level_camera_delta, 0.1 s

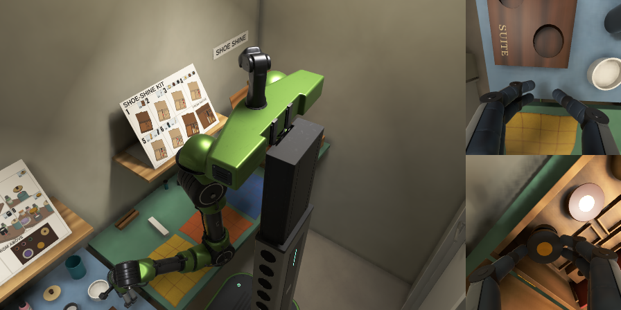R 311 1332 1806, 1 100 -2, 23 -3 -97, 49, tips 0 -33 145, 12 33 146, -12 34 146. L -391 1298 690, -2 100 -4, -77 1 64, 27, tips 0 23 145, 12 -21 146, -12 -22 147. Base. Camera 2240, 0 66 75, 100 0 0

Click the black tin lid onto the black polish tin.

R501507500500500500485t500521495i500481495m500482496 L500500500500500500499t500500500i500500500m500501500 B500500500
